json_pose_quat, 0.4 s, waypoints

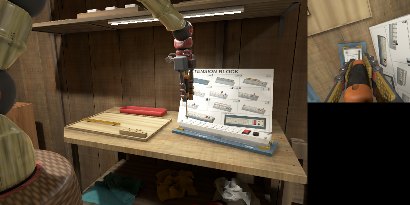R 732 -50 956, 11 -1 -99, 99 2 11, 27. Base. Camera -48 -530 1130, 74 64 -21, 65 -76 -2
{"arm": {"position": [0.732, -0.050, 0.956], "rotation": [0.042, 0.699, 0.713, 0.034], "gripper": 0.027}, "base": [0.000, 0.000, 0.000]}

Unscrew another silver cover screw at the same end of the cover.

{"arm": {"position": [0.736, -0.049, 0.955], "rotation": [0.051, 0.300, 0.953, 0.013], "gripper": 0.000}}
